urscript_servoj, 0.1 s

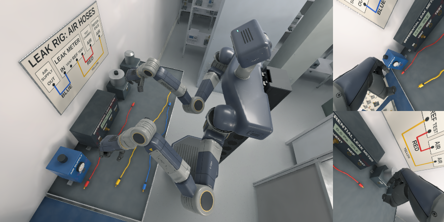R joints -64 78 47 75 -81 -88 -10, 547 -5 248, 0 -36 -93, 100 0 0, 14, tips 15 26 124, 15 67 126, 6 43 75, -10 40 66, -22 39 60. L joints 79 88 -58 100 69 -86 1, 482 435 280, 8 34 -94, -99 14 -3, 29, tips 15 -16 124, 15 -77 125, 6 -44 74, -10 -40 66, -22 -39 60. Torso joints 572. Base. Camera 264 626 943, 7 -58 -81, -97 -24 9
servoj([-1.1242, 1.3535, 0.8258, 1.3151, -1.4137, -1.5318, -0.1691]) # right
rq_move(218) # right
set_thumb([0.015, 0.026, 0.124]) # right
set_index([0.015, 0.067, 0.126]) # right
set_middle([0.006, 0.043, 0.075]) # right
set_ring([-0.010, 0.040, 0.066]) # right
set_little([-0.022, 0.039, 0.060]) # right
servoj([1.3717, 1.5338, -1.0152, 1.7518, 1.1969, -1.4944, 0.0173]) # left
rq_move(179) # left
set_thumb([0.015, -0.016, 0.124]) # left
set_index([0.015, -0.077, 0.125]) # left
set_middle([0.006, -0.044, 0.074]) # left
set_ring([-0.010, -0.040, 0.066]) # left
set_little([-0.022, -0.039, 0.060]) # left
set_torso([0.572])
set_base([0.000, 0.000, 0.0000])

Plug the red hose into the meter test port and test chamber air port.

servoj([-1.1079, 1.2678, 0.8047, 1.2444, -1.4390, -1.4983, -0.1195]) # right
rq_move(217) # right
set_little([-0.021, 0.039, 0.059]) # right
servoj([1.3679, 1.4564, -1.1364, 1.7470, 1.0285, -1.3518, -0.0662]) # left
rq_move(177) # left
set_index([0.016, -0.077, 0.125]) # left
set_middle([0.006, -0.044, 0.075]) # left
set_ring([-0.010, -0.041, 0.065]) # left
set_little([-0.021, -0.039, 0.060]) # left
set_torso([0.571])
set_base([0.000, 0.000, 0.0001])
